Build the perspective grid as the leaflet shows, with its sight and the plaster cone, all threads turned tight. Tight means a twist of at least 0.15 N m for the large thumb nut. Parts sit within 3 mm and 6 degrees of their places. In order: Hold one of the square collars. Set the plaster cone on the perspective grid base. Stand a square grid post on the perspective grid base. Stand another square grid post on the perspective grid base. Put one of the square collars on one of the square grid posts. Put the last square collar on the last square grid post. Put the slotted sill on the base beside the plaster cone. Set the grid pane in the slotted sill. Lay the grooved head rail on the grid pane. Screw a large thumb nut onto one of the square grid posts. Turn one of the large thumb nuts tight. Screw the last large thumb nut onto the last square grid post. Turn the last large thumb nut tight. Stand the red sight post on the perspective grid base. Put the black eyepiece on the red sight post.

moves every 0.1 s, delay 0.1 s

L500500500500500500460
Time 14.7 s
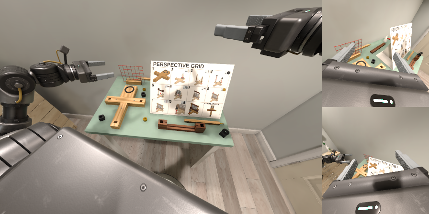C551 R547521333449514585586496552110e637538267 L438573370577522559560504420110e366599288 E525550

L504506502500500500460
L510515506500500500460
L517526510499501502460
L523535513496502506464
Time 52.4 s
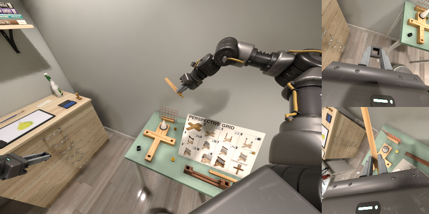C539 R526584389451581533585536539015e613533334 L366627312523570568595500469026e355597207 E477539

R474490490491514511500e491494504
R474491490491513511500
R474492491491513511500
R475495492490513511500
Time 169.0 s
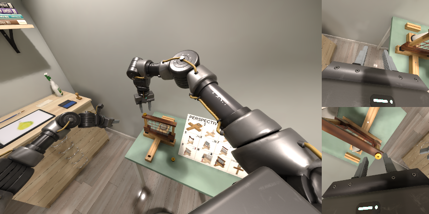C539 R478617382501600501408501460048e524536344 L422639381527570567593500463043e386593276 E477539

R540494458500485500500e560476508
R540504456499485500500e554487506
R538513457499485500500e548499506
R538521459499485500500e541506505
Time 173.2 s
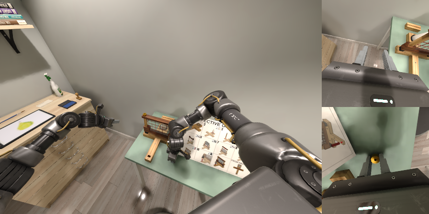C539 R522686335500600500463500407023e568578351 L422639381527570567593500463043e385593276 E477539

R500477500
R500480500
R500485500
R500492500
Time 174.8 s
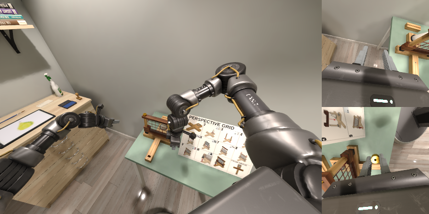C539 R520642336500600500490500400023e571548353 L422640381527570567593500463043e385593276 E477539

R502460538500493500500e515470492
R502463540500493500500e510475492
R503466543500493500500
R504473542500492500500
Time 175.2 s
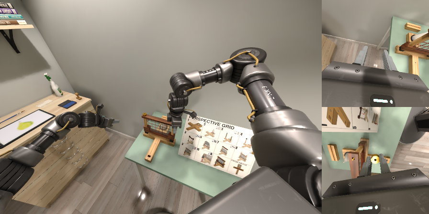C539 R521625352500600499501499400023e577534350 L422639381527570567593500463043e385593276 E477539

R503480539501492500500
R502493529501493500500
R501504518501494500500
R501506508500496500500
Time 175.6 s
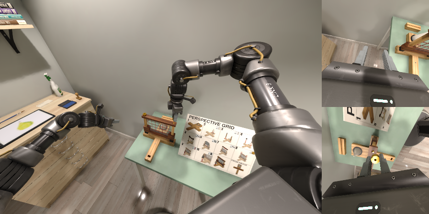C539 R522619367499600499512499401023e577530349 L422639381527570567593500463043e385593276 E477539

hold
hold
hold
hold
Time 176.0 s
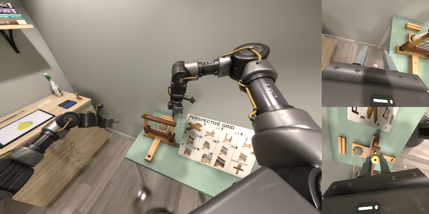C539 R522620368499600499514500401023e577531349 L422639381527570567593500463043e385593276 E477539

hold
R499510500
R499519499501500500500
R500521499
R500515499
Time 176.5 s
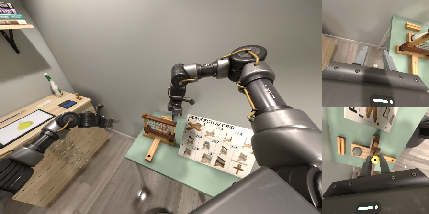C539 R522624368500600500514500401023e576534350 L422639381527570567593500463043e385593276 E477539

R500510500
R500507500
hold
R500501500
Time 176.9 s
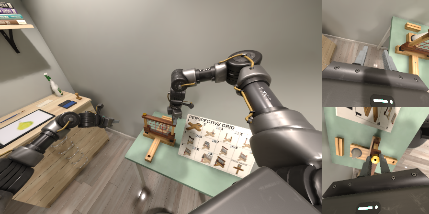C539 R522630368499600500514500401023e576537351 L422639381527570567593500463043e385593276 E477539

hold
hold
hold
R500500499500508500500
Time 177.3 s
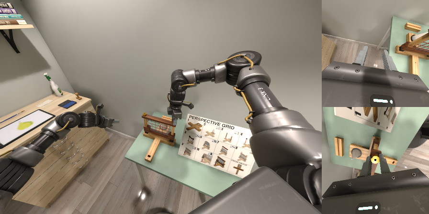C539 R522630368499600500514500401023e576537351 L422639381527570567593500463043e385593276 E477539

R499500498500518500500e499499500
R499500498500531500500
R500500499500540500500
R500500500500546501500
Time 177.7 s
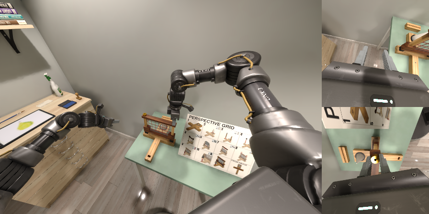C539 R522630367500600500482500402023e576537351 L422639381527570567593500463043e385593276 E477539

R500500500499547501500e503502500
R500500500499548501500e498494499
R499500499499547500500
R499500499500547500500
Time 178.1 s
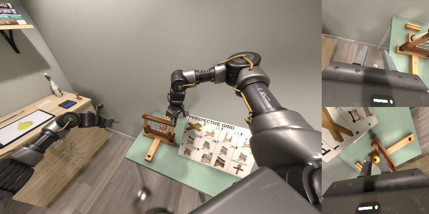C539 R522630367500600500424500435023e576538351 L422639381527570567593500463043e385593276 E477539

R500500499499544501500
R500500500499529501500
R500500500500511501500
hold
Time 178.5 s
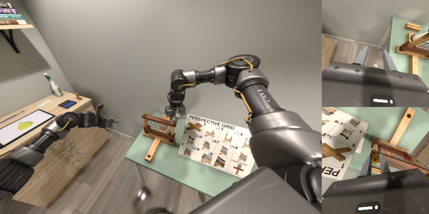C539 R522630367500600500402500479023e576540351 L422639381527570567593500463043e385593276 E477539

hold
hold
R500500500500500500510
R500500500500500500508
hold
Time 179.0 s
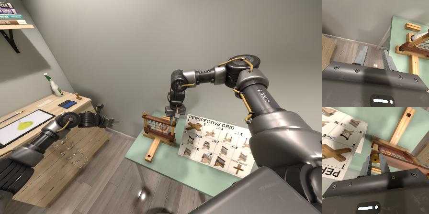C539 R522630367500600500402500479023e577540351 L422639381527570567593500463043e385593276 E477539

hold
hold
hold
R500500500500496500500
R500500500500488500500e500494499
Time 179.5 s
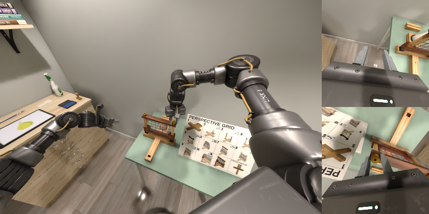C539 R522630367500600500402500480031e577540351 L422639381527570567593500463043e385593276 E477539

R500500499500474500500
R499499499500458500500
R499499500500447500500
R500500500500444500500e498492499
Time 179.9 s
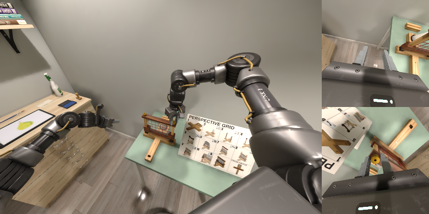C539 R522630367500600500416500446031e576538351 L422639381527570567593500463043e385593276 E477539

R500500500500443500500
R500500500500443500500
R500500500501442500500e497491498
R500500500501443500500
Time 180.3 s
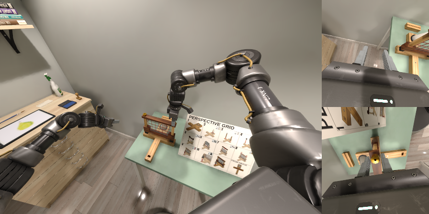C539 R522630367500600500482500402031e575536351 L422639381527570567593500463043e385593276 E477539

R500499499500442500500
R500499499500443500500
R500500500500444500500e500500500
R500500500500442500500
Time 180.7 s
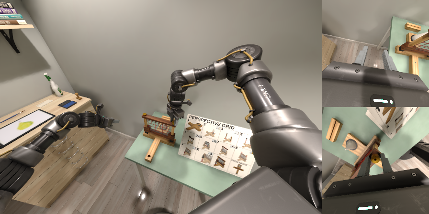C539 R522630367500600500559500419031e574532350 L422639381527570567593500463043e385593276 E477539

R500500500500442500500
R500500500501443500500e502500500
R500499500501443500500
R500500500500442500500
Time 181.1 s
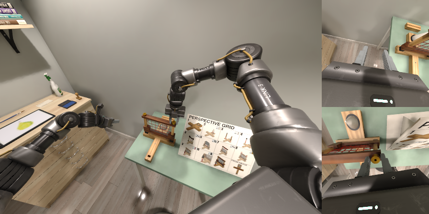C539 R522630367499600500599501488031e574532350 L422639381527570567593500463043e385593276 E477539

R500500500500443500500e500503501
R500500500500443500500
R500500500500443500500
R500500500500442500500e500501500
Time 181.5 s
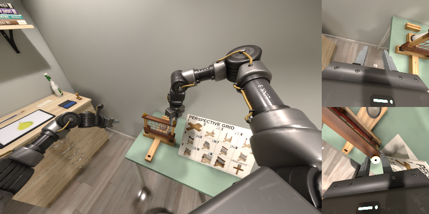C539 R522631367499600500576500565031e574533350 L422640381527570567593500463043e385593276 E477539

R500499499501442500500
R500500499501443500500
R500500500500442500500e501500500
R500500500500443500500
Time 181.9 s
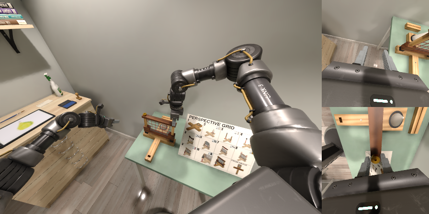C539 R522630367500600500515500599031e574532350 L422639381527570567593500463043e385593276 E477539

R500500500500443500500
R500499500500442500500
R500499500500443500500
R500500499500443500500
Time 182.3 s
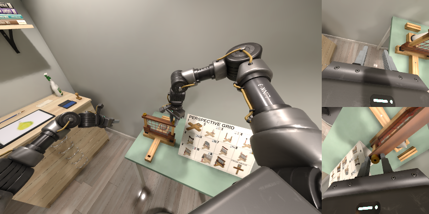C539 R522630367499600500430500571031e573531350 L422639381527570567593500463043e385593276 E477539

R500500499500455500500
R500500500500477500500
hold
hold
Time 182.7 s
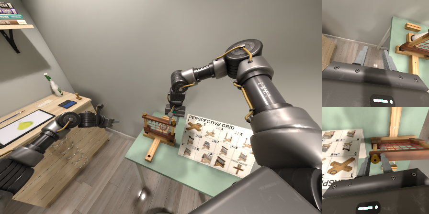C539 R522630367499600500402499518031e572529349 L422639381527570567593500463043e385593276 E477539

hold
R500499500500500500469
hold
hold
hold
